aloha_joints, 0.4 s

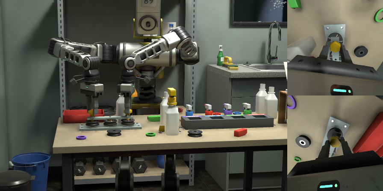R joints 104 46 -111 93 -81 79 -87, 480 -238 80, 0 0 -100, -74 -67 0, 35. L joints 112 -11 -124 67 -52 67 147, 457 -84 80, 0 0 -100, 99 -12 0, 34. Torso joints 342. Base. Camera 2453 14 464, -99 -1 -16, -1 100 0
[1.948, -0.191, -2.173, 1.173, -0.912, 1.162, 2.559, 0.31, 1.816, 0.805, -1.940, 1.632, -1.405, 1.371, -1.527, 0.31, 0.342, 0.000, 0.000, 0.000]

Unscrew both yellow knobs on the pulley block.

[1.960, -0.203, -2.197, 1.172, -0.882, 1.146, 2.742, 0.44, 1.804, 0.809, -1.926, 1.632, -1.415, 1.379, -1.721, 0.43, 0.342, 0.000, 0.000, 0.000]
